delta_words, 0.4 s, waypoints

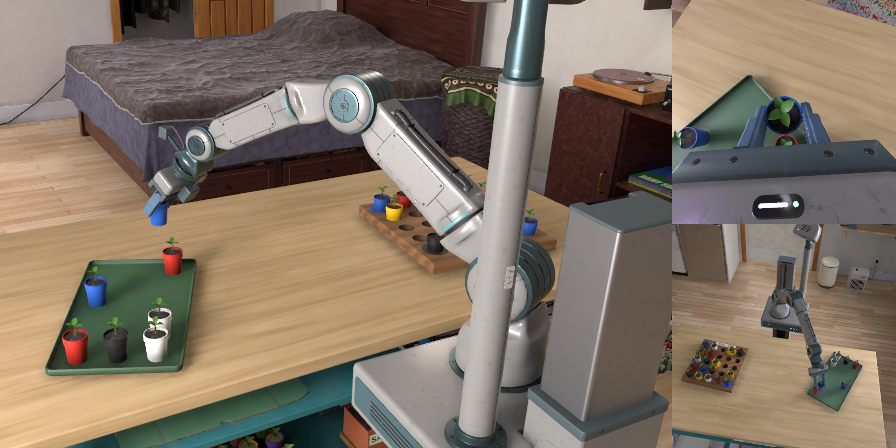R -354 633 1521, -55 77 33, 53 1 85, 40. Base. Camera 779, 1 40 92, 100 -3 0

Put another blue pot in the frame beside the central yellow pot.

R right 146 down 10 away 53 cw 8 close 39 B500500500
